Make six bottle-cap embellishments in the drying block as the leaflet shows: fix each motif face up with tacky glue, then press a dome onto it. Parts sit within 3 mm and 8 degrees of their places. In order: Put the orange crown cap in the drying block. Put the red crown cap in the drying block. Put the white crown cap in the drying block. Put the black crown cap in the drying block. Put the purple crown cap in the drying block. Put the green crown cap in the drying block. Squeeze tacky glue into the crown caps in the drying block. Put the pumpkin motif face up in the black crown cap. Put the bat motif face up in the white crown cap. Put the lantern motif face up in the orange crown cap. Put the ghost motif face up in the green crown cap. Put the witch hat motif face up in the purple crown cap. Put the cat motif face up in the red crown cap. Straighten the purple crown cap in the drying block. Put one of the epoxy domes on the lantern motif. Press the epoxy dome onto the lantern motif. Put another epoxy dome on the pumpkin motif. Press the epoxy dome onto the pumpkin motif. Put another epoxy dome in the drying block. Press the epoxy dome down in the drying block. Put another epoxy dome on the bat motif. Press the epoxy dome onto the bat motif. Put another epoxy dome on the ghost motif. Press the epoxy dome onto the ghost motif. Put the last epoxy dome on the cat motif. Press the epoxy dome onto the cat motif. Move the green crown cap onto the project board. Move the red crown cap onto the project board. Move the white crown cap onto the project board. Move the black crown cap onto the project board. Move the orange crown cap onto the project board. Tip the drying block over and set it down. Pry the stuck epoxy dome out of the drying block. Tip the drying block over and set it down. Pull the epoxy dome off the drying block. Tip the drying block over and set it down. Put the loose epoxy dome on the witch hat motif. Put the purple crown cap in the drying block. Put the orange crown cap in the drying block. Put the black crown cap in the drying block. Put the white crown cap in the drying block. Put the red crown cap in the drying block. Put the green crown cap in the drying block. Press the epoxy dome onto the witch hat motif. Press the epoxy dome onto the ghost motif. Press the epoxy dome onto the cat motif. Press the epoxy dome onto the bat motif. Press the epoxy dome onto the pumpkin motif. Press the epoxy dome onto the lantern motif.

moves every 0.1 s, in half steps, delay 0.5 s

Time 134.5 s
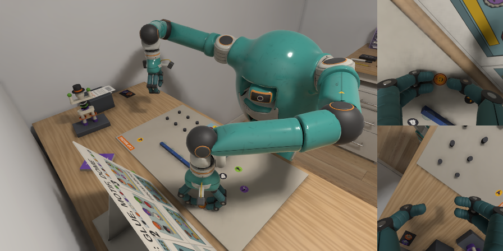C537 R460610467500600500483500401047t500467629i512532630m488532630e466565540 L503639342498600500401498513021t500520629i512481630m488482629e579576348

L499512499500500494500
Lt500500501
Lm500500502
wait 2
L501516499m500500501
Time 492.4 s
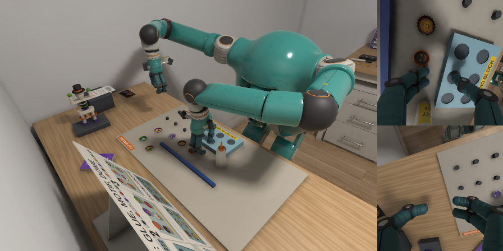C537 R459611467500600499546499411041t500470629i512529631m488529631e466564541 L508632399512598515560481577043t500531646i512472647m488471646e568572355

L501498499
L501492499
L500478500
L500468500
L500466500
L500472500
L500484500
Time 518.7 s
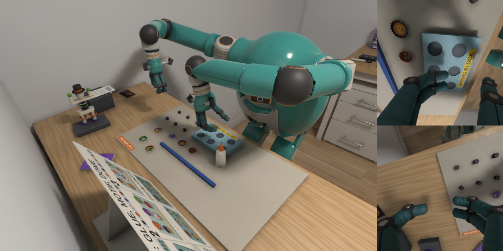C537 R459611467500600499546499411041t500470629i512529631m488529631e466565541 L512623406519597488571495570061t500589639i512511635m488511635e559563365

L472514457519490504500t500498501i500502494m500502494e511516488
L484520474511494502500i500502494m500502494e507512493
L496524493i500502494m500501494
L500524503i500501494m500501494
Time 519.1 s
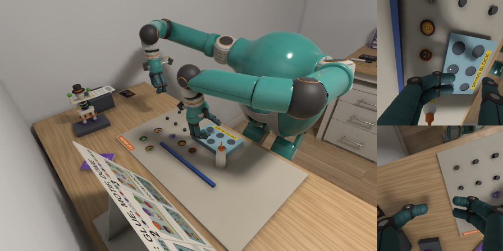C537 R459611467500600499546499411041t500470629i512529631m488529631e466565541 L506624396516599505565486575054t500588639i512517627m488516628e563567360

L499518501i500501494m500501494
L500510500i500501494m500501494
Li500500494m500501494
Li500500494m500500494
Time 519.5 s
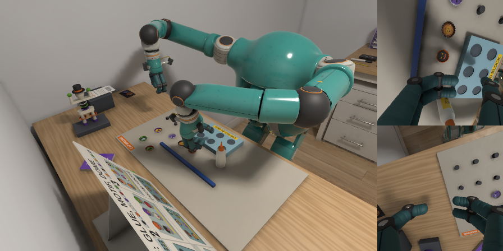C537 R459611467500600499546499411041t500470629i512529631m488529631e466565541 L501628389514598517560478577049t500586640i512519619m488519620e565571358

Lm500500495
L500502500
L500512500i500500499
L500524503
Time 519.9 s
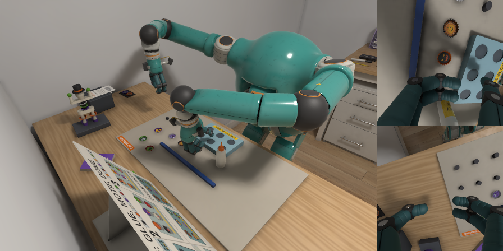C537 R459611467500600499546499411041t500470629i512529631m488529631e466565541 L501631389514598517561478577048t500586640i512521611m488521612e565573357

L500522503
L500516503
hold
hold
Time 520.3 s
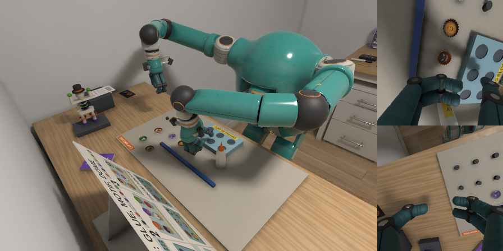C537 R459611467500600499546499411041t500470629i512529631m488529631e466565541 L501632389514598516560479577048t500586640i512521607m488521607e565574357

hold
L500504500
L500506500
hold
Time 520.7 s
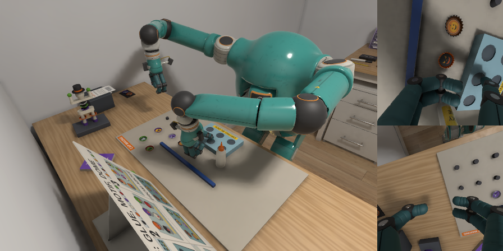C537 R459611467500600499546499411041t500470629i512529631m488529631e466565541 L501636390514598516561479577048t500586640i512521607m488521607e564576357

L500502500t500499500
hold
Lt500498501
Lt500497502
L499504499
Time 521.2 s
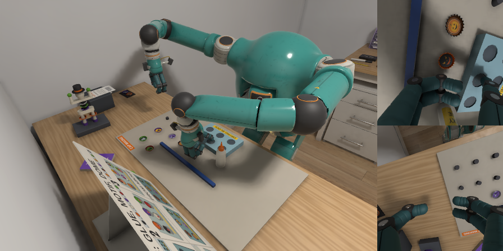C537 R459611467500600499546499411041t500470629i512529631m488529631e466565541 L501636390514598517560478577048t500586640i512521607m488521607e564576357

L500506497t500496503
L500506497
hold
Lt500497501
Lt500498500
Lt500499500
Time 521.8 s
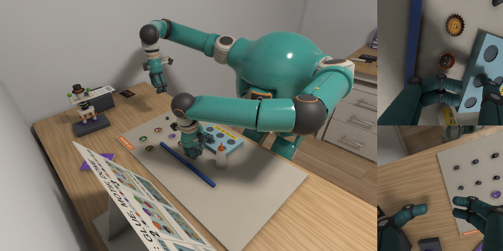C537 R459611468500600499546499411041t500470629i512529631m488529631e466565541 L501637390514598517560478577049t500587640i512521607m488521607e564576357

L499504499t500497501
L498504496t500495503
Lt500492504
hold
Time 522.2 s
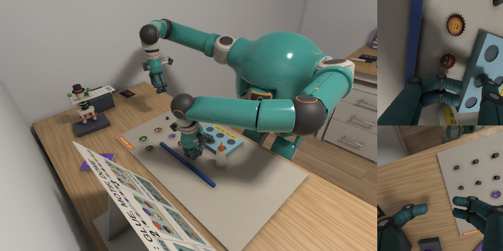C537 R459611468500600499546499411041t500470629i512529631m488529631e466565541 L501637389514597517560478577049t500587639i512521607m488521607e564577357

hold
L498504496
L497504494t500493504
hold
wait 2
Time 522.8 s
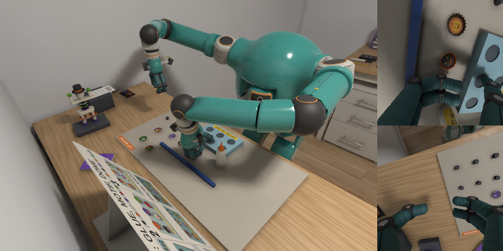C537 R459611468500600499546499411041t500470629i512529631m488529631e466565541 L501637389514597517560478576049t500587639i512521607m488521607e564577357

L500498497
L499494499
L500494500
L500496503
